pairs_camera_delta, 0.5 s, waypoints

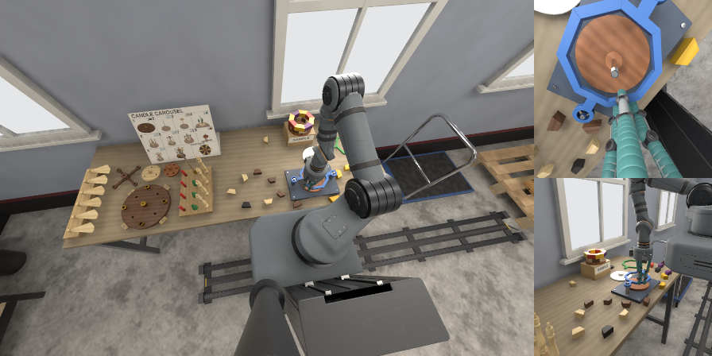R 217 41 946, 0 47 88, 100 8 -4, 19. Base. Camera 940, 0 -46 -89

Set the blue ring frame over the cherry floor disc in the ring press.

position x=+0 y=+3 z=+5 rotation rx=+0.0 ry=+0.7 rz=+0.2 grip=-19 | base forward=+0 left=+0 turn_left=+0.0
